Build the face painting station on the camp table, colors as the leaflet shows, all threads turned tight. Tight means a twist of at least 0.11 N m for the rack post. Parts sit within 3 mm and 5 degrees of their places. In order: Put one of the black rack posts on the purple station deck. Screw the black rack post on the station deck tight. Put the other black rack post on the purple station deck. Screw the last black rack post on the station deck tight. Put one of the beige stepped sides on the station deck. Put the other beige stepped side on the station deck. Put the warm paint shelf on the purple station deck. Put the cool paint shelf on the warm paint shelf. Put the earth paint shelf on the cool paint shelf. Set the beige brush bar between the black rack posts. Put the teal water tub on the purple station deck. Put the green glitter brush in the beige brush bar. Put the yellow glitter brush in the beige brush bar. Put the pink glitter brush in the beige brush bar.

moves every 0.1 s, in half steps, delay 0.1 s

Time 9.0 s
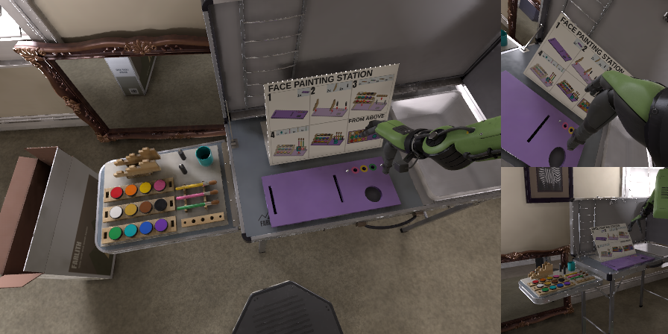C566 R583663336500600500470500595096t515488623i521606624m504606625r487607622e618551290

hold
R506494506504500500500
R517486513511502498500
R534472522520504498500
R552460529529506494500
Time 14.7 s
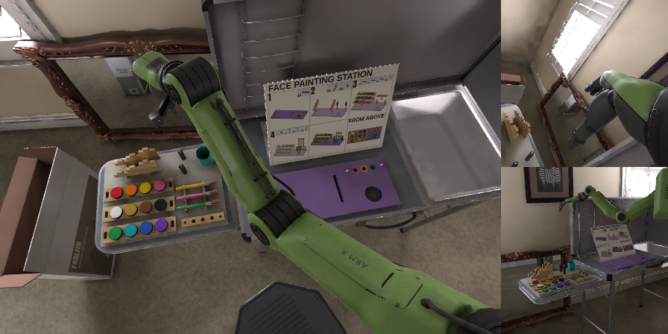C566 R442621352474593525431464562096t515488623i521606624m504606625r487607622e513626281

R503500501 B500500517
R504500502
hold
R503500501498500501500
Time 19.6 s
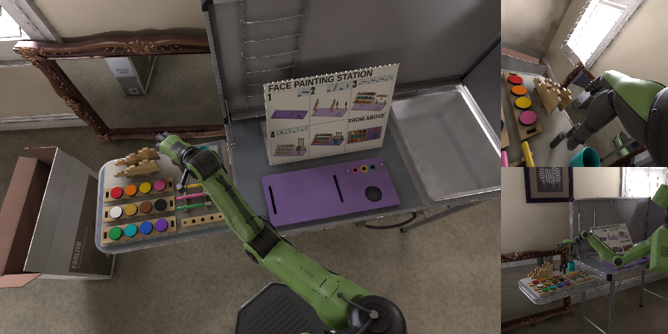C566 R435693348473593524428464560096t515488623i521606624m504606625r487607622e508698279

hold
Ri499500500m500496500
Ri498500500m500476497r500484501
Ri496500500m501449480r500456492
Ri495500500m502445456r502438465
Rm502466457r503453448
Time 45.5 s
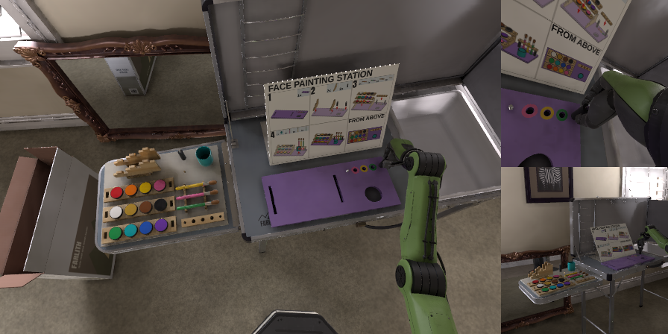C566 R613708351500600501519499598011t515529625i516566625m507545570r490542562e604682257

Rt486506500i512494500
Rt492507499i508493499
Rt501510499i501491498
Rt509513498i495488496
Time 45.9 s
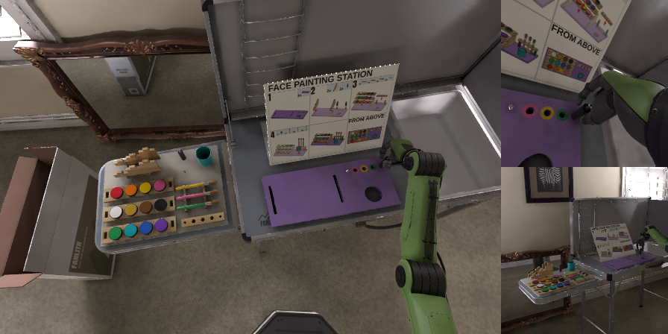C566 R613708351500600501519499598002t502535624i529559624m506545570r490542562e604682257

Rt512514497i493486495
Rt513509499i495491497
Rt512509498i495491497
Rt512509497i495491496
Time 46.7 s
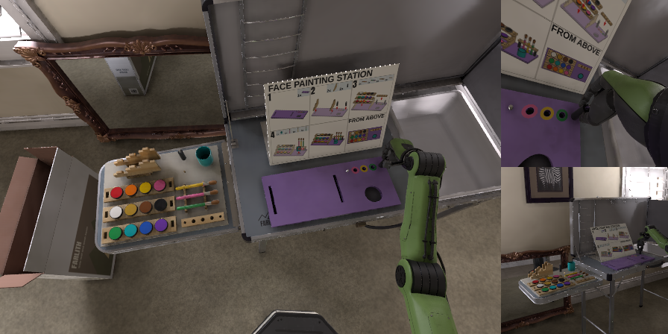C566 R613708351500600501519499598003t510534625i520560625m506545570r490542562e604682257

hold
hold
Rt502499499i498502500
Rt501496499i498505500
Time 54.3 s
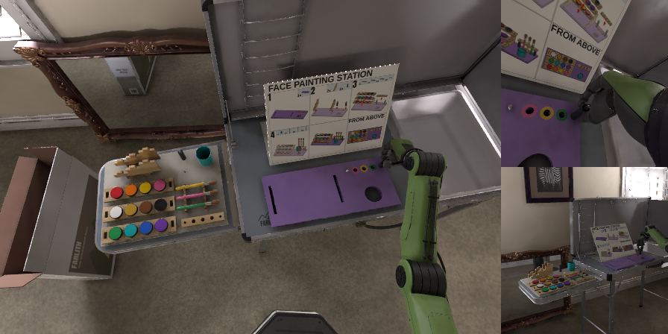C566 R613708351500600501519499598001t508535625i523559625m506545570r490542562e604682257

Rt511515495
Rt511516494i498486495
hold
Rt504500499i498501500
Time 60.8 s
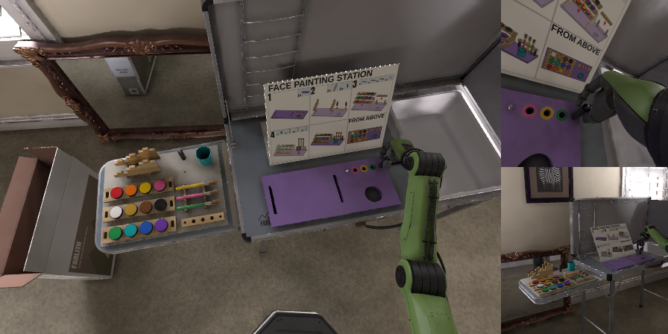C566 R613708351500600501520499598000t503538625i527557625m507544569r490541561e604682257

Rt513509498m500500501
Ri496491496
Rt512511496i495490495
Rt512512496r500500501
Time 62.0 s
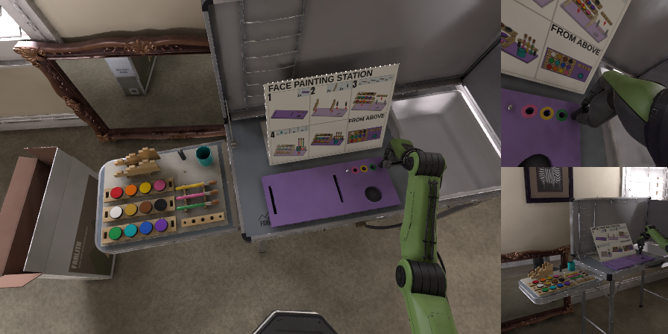C566 R613708351500600501519499598007t515532624i515563626m507544570r490541563e604682257

Rt493499500i507501500
Rt488503500i512497500
Rt487507500i512494500
Rt493508499i506493499
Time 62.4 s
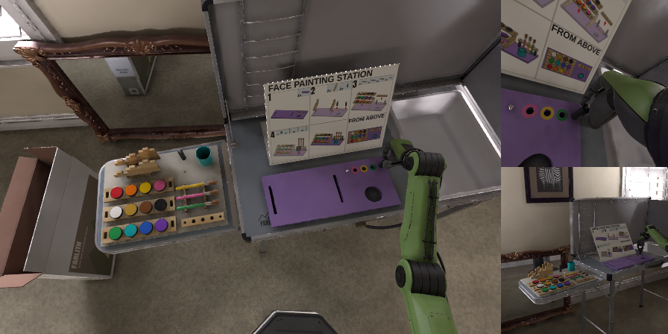C566 R613708351499600501519499598010t509530625i522566626m507544570r490541563e604682257

Rt502511499i499490498
Rt510514498i494486496
Rt512514498i494486496
Rt513509499i496491497
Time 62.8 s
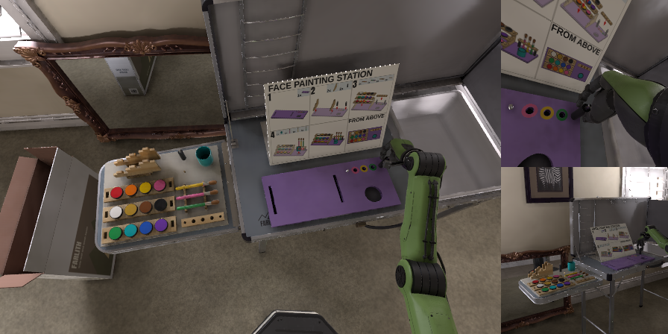C566 R613708351500600501520499598000t503538624i526556625m507544570r490541563e604682257

Rt513509498i496491496
Rt513510497i495490496
Rt513511496i495489495
Rt512513495i495488495
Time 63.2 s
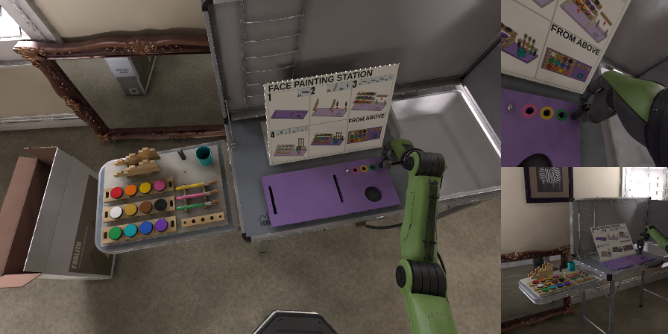C566 R613708351500600501520499598000t506536625i524558626m507544570r490541563e604682257

Rt512514495
Rt511516494i497486494
Ri499486495
Ri500485495
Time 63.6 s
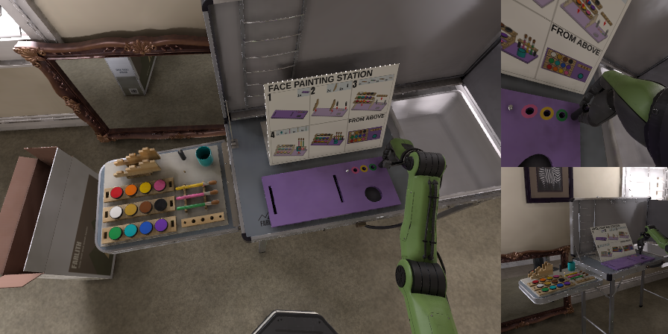C566 R613708351500600501519499598004t512533625i518561626m507544570r490541563e604682257

Rt503499500i499502500
Rt502496500i498505500
Rt500496500
Rt495498500i504502500
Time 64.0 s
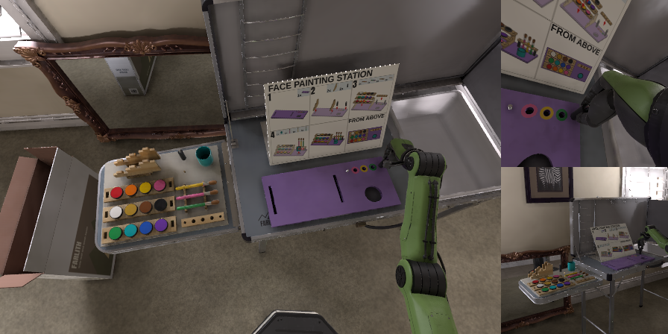C566 R613708351500600501519499598008t515532625i516564626m507544570r490541563e604682257

Rt489501500i510499500
Rt487505500i513495500
Rt490507499i509493499
Rt499509499i502491499
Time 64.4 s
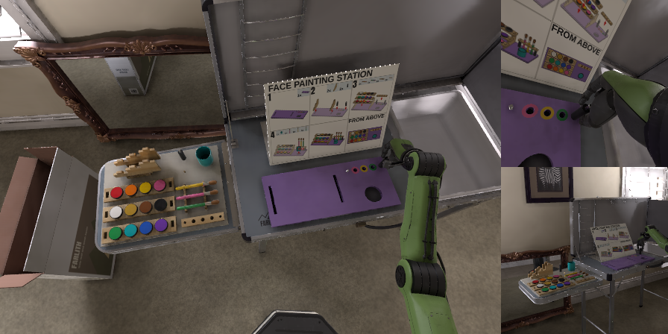C566 R613708351499600501519499598009t505531625i525564626m507544570r490541563e604682257

Rt507513498i495488497
Rt512514498i494486496
Rt513509499i495491497
Rt513509498
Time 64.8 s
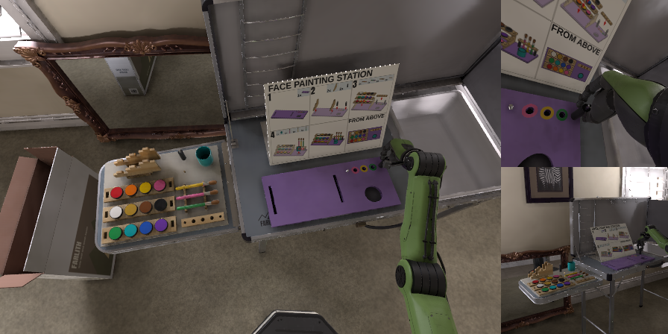C566 R613708351500600501519499598000t504538624i526556625m507544570r490541563e604682257

hold
Rt512512496i495490495
Rt512513496i495489495
Rt512514495
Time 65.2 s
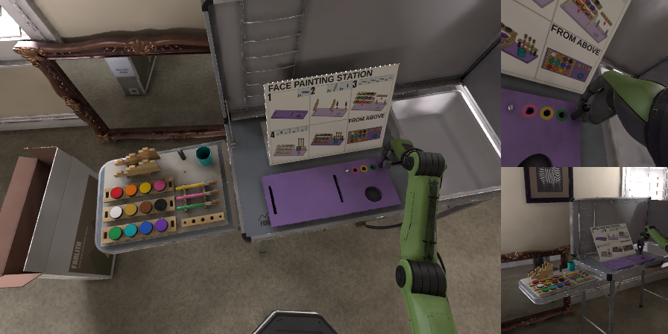C566 R613708351500600501519499598001t507535625i523558626m507544570r490541563e604682257

Ri497486495
Rt510516494
hold
Rt503500500i498501500
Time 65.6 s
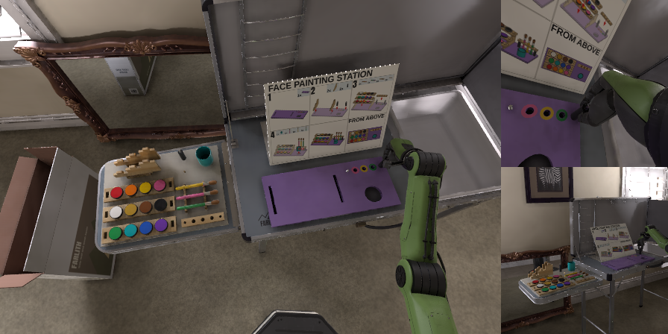C566 R613708351500600501519499598005t513533625i517561626m507544570r490541563e604682257

Rt502497500i499504500
Rt501496499i499505499
Rt497497499i502503499
Rt491500500i508500500
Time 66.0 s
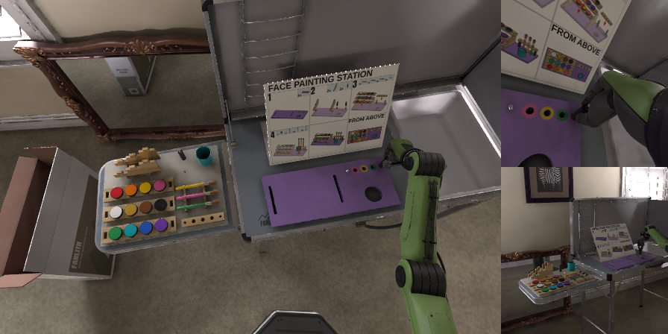C566 R613708351500600501519499598009t516531625i515565626m507544570r490541563e604682257

Rt487504500i512496500
Rt488507500i511494500
Rt495508500i505493500
Rt504511499i498490498
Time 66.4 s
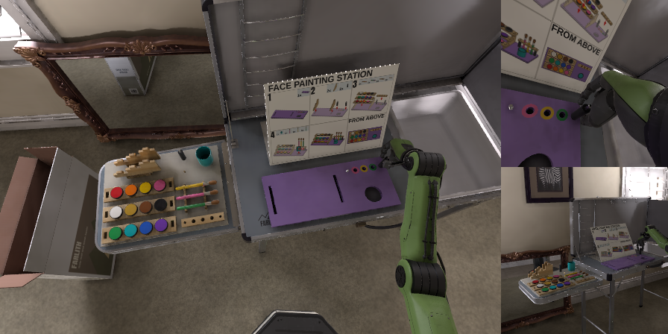C566 R613708351500600501519499598006t503533624i527562625m507544570r490541563e604682257

Rt511514498i494486496
Rt513510499i494489497
Rt513509499
Rt513509498i496490496
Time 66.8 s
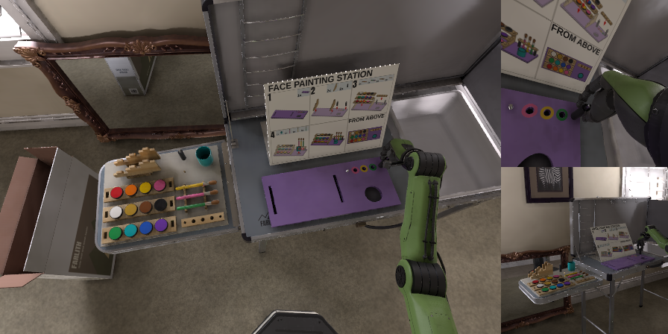C566 R613708351500600501520499598000t504538625i526557625m507544570r490541563e604682257

Rt512511496i496490495
Rt512512495i495489494
Rt512513495
Rt511515495i496487495
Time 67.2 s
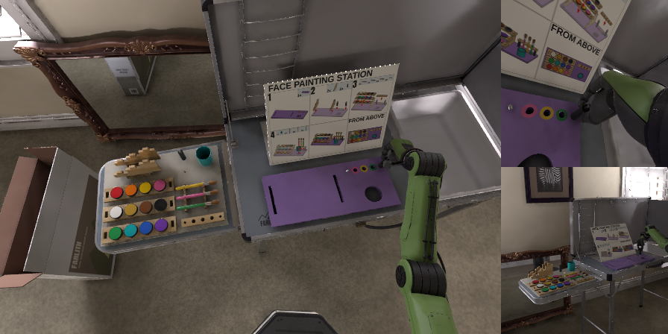C566 R613708351500600501519499598002t508535625i522559625m507544570r490541563e604682257

Rt510516494
Rt509517494
Rt504500499i498501500
Rt502498500i498503500
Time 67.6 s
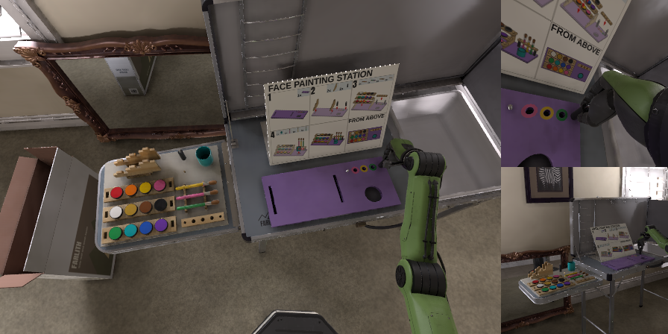C566 R613708351500600501519499598005t514533625i517561626m507544570r490541563e604682257

Rt502496500i498505500
Rt499497500i500503500
Rt494498500i506501500
Rt488503500i511497500
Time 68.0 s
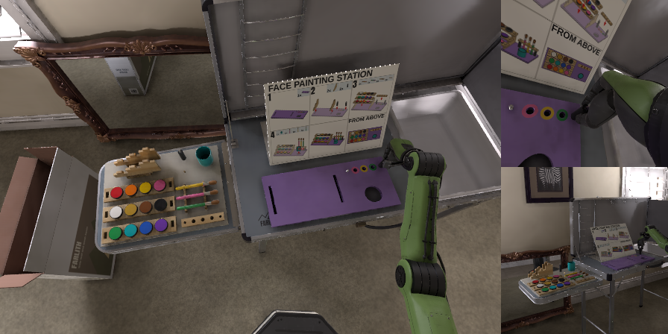C566 R613708351500600501519499598011t515530625i515566626m507544570r490541563e604682257

Rt487506500i512494500
Rt492508499i508493499
Rt501510499i501491498
Rt509513498i495488496
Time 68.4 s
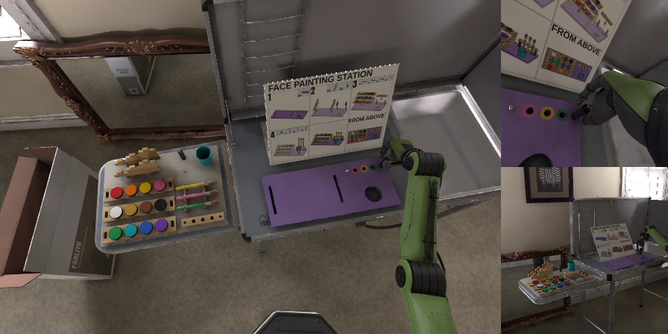C566 R613708351500600501519499598004t502534625i528561626m507544570r490541563e604682257

Rt512514498i493486496
Rt513509499i495491498
Rt513509498i496491497
Rt513510497i496491496
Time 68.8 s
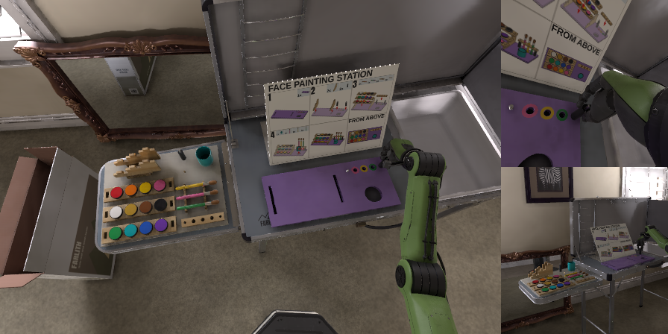C566 R613708351500600501519499598000t504538625i525556625m507544570r490541563e604682257

Rt512512496i495490495
Rt513513496i495489495
Rt513514495
Rt514515495i497488495
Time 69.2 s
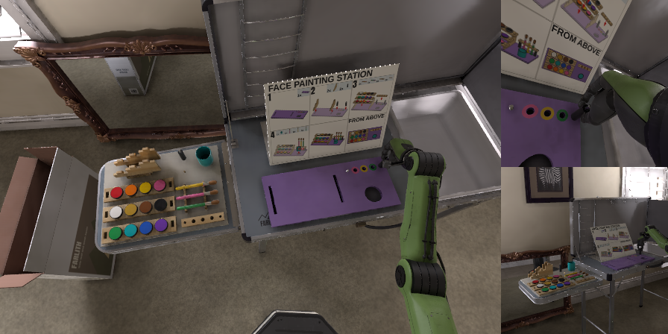C566 R612708351500600501519499598001t506535624i521558625m507544570r490541563e604682257

hold
Rt514516495
Rt510498500i497504500
Rt510495500i497507500
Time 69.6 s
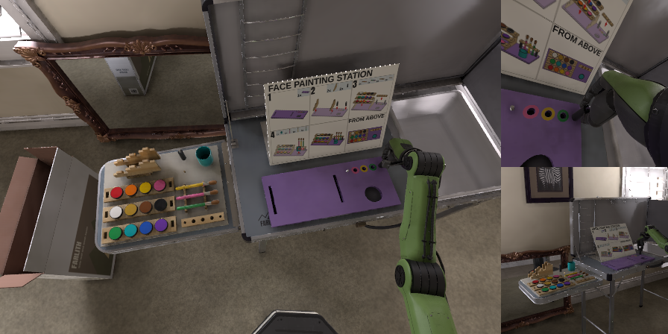C566 R612708351500600501519499598003t506534624i518559625m507544570r490541563e604682257

Ri497507500
Rt497497500i502504500
Rt490501500i508499500
Rt486505500i512495500
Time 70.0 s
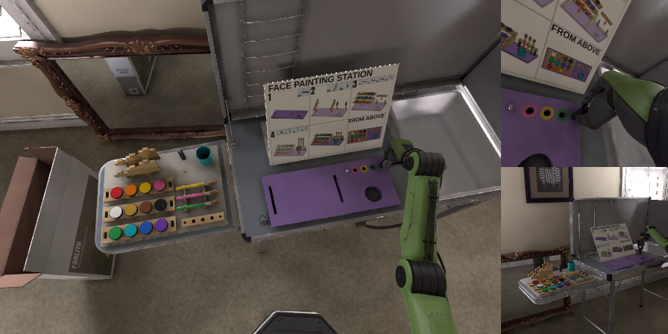C566 R613708351499600501519499598011t515529624i516566625m507544570r490541563e604682257

Rt489507500i511494500
Rt497508500i504492500
Rt506512499i497489498
Rt511514498i493485496
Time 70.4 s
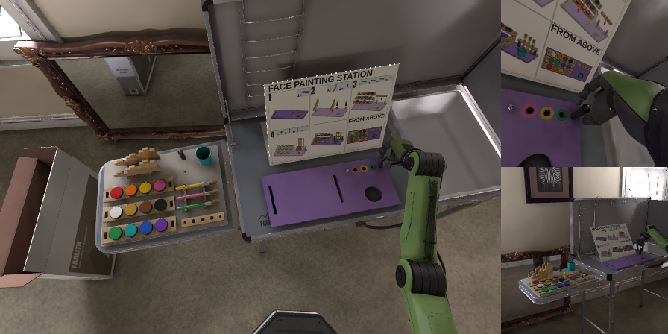C566 R613708351500600501520499598002t501535624i529560625m507544570r490541563e604682257

Rt513509499i494490497
hold
Rt513509498i496491496
Rt514510497i496490495
Rt514510496i495490495
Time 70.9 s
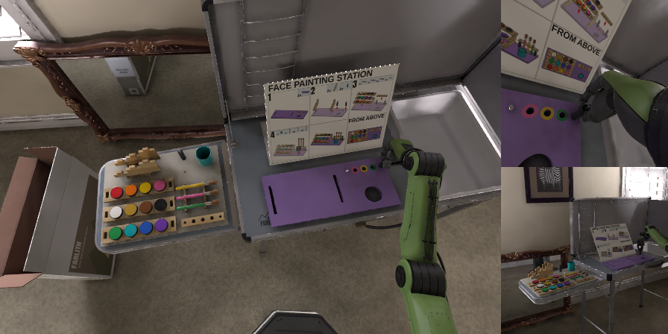C566 R613708351500600501519499598000t504538624i524557626m507544570r490541563e604682257

Rt515511496
Rt515512496i496489496
Rt515513496
hold
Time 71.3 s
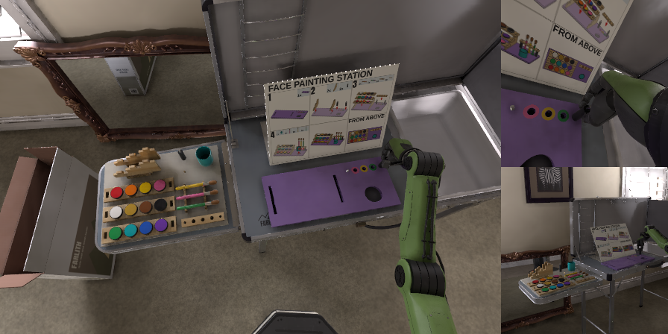C566 R612708351499600501519499598000t504536623i520557625m507544570r490541563e604682257

Rt512513496
Rt513506498i499496498
Rt513497501i498506500
Rt513495501i497509500
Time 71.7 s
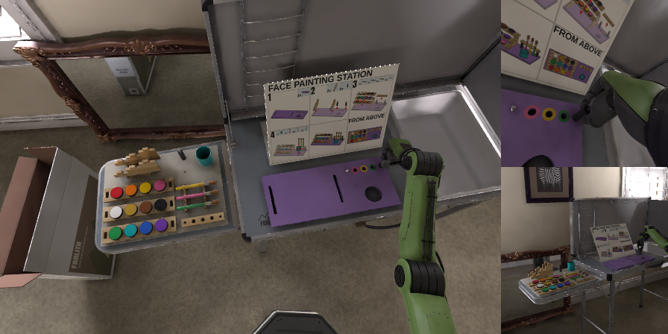C566 R612708351499600501519499598002t504534623i518558625m507544570r490541563e603682257

hold
Rt501497500
Rt499499500
hold
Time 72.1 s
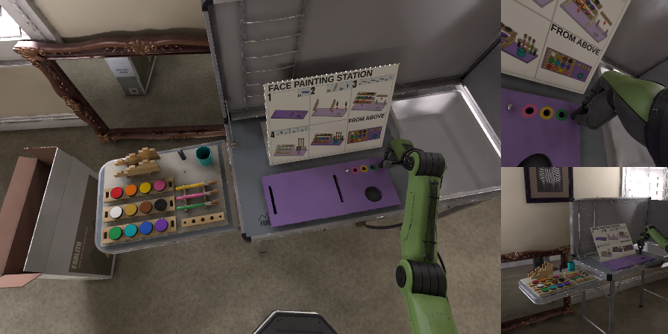C566 R613708351499600501520499598011t516529624i515566625m507544570r490541563e604682257

Rt500500501
Rt499499500i500499500m499499503r500499502
Rm499499504r500499503
Rt499496500i500502500r500499503
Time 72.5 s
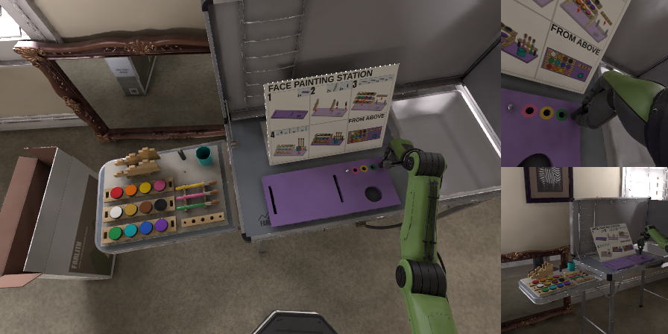C566 R613708351500600501520499598012t515528624i515566625m506544572r490541564e604682257

Rt500495500i500504500
hold
hold
hold
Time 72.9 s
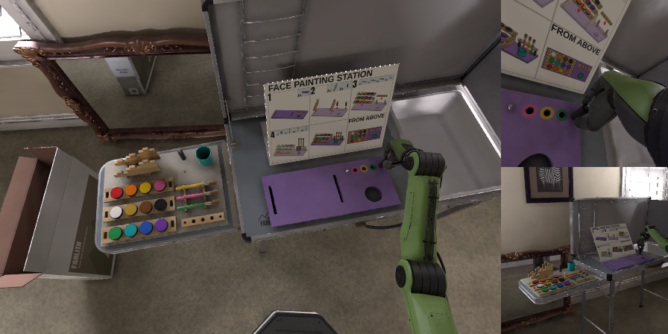C566 R613708351500600501520499598018t515524624i515570625m506543574r490540566e604682257

R500494500
R500488500
R502472499
R503456498
R515446494504506500500
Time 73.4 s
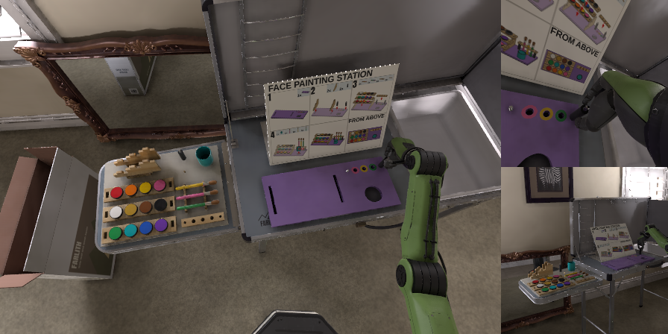C566 R613705351500600501520499598018t515524624i515570625m506543574r490540566e604681258

R529444485510512501500
R545454471514518501500
R556460457517522501500
R558468445519524500500
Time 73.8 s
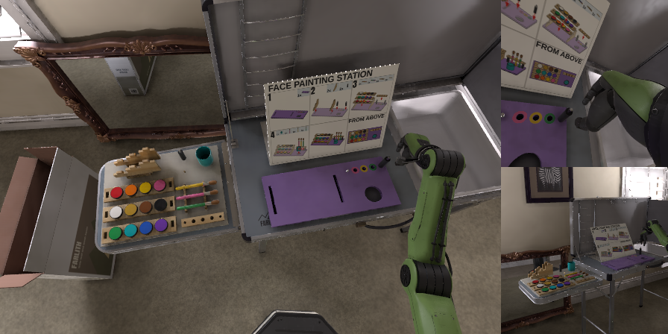C566 R618694348499600507527493596018t515524624i515570625m506543574r490540566e607682257

R551468437521522499500
R540468430521520499500
R533468427520518498500
R523476437517514497500
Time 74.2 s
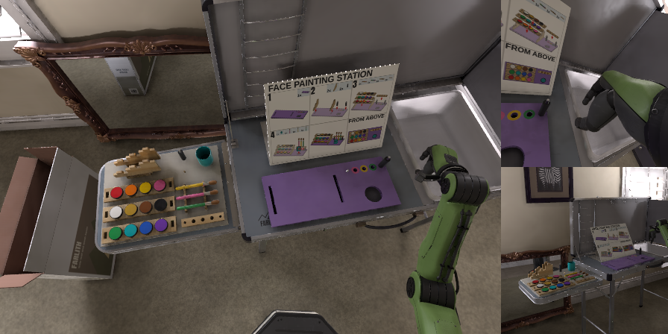C566 R629688336502598522541479589018t515523624i515570625m506543574r490540566e615694249

R513484455511510498500
R504492475504504500500
R501496490502502499500
hold
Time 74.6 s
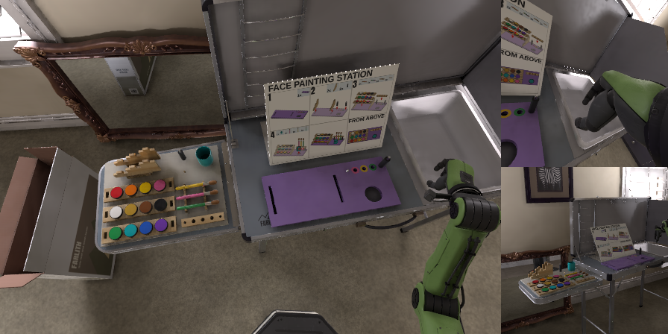C566 R632683327505595531547471583018t515523624i515570625m506543574r490540566e620700243

hold
hold
R498492501e500492500
R498478501e500476500
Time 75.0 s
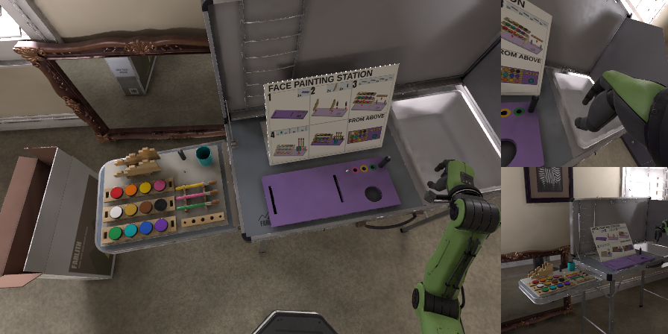C566 R632683326505595531548471583018t515523624i515570625m506543574r490540566e620700243

R500464500e500462500
R500460500e500460500
R500470500e500470500
hold
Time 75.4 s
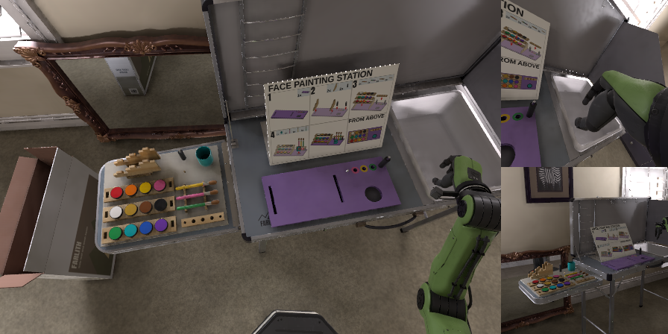C566 R632676326505595531547471583018t515523624i515570625m506543574r490540566e620694243

hold
hold
hold
hold
hold
